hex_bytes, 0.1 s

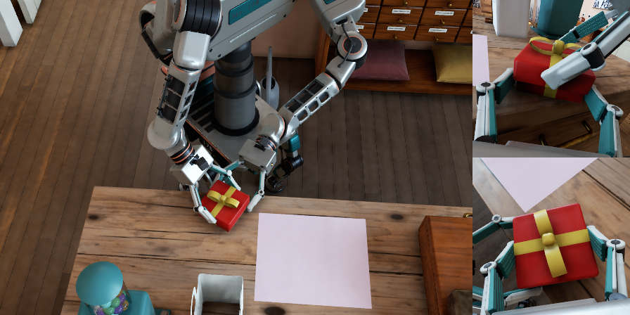R -47 1336 792, 55 75 -36, -54 0 -84, 109. L -25 1362 827, -52 14 -84, -85 0 52, 111. Camera 1377, -1 82 58, 100 1 0

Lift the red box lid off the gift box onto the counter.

80A7FF7FB8008008004538008008008008008003B4
